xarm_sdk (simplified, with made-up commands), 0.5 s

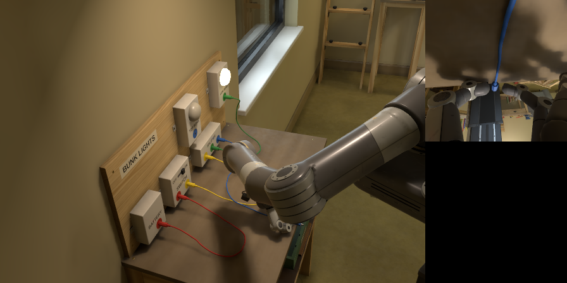R 341 130 11, -50 -32 -81, 42 -90 10, 23, tips 0 -25 158, 30 125 157, 0 22 160, -30 125 157. Camera -273 885 976, 66 -50 -56, -64 -76 -7
arm.set_servo_cartesian([340.9, 129.9, 11.4, 173.0, 35.6, 20.6])
arm.set_gripper_position(129)
arm.move_thumb(0.0, -24.7, 157.5)
arm.move_index(30.3, 124.7, 156.7)
arm.move_middle(0.0, 21.7, 159.6)
arm.move_ring(-30.3, 124.9, 156.7)

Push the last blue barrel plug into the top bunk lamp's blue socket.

arm.set_servo_cartesian([339.6, 128.8, 7.6, 173.1, 35.4, 20.6])
arm.set_gripper_position(131)
arm.move_thumb(0.0, -25.3, 157.9)
arm.move_index(30.3, 124.2, 157.2)
arm.move_middle(0.0, 21.8, 159.5)
arm.move_ring(-30.3, 124.9, 156.6)
